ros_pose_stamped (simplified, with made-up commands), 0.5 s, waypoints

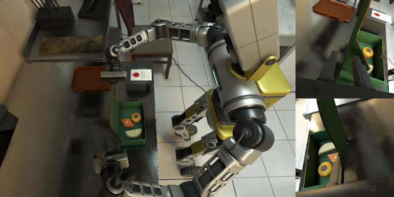R 512 -33 148, 0 82 -57, 100 0 0, 2. L 513 175 163, 14 -85 -50, -99 -16 0, 29. Base. Camera 390 385 846, -3 -51 -86, -100 4 2
right_pose: {position: {x: 0.5122, y: -0.0331, z: 0.1483}, orientation: {x: -0.626, y: -0.627, z: -0.326, w: 0.329}}
right_gripper: {position: 0.0016}
left_pose: {position: {x: 0.5132, y: 0.1748, z: 0.1631}, orientation: {x: 0.658, y: -0.564, z: 0.380, w: 0.323}}
left_gripper: {position: 0.0294}
base: {forward: 0.0000, left: 0.0000, turn_left: 0.000}

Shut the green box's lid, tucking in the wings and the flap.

right_pose: {position: {x: 0.5140, y: -0.0336, z: 0.1475}, orientation: {x: -0.631, y: -0.623, z: -0.328, w: 0.326}}
right_gripper: {position: 0.0000}
left_pose: {position: {x: 0.5083, y: 0.1381, z: 0.1632}, orientation: {x: 0.606, y: -0.619, z: 0.351, w: 0.355}}
left_gripper: {position: 0.0298}
